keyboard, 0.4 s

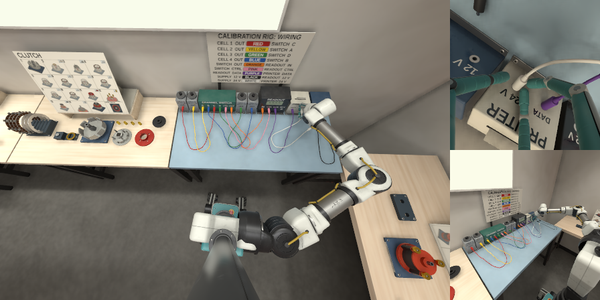R 510 863 612, 8 84 54, -99 11 -1, 21, tips 0 -33 198, 8 5 200, -9 3 200. Base. Camera 916, -1 93 36, 100 1 0

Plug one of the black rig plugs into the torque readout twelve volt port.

> d52 r21 s40 e1 j3 thumb 0 -1 1 index -1 -1 0 middle 1 0 -1
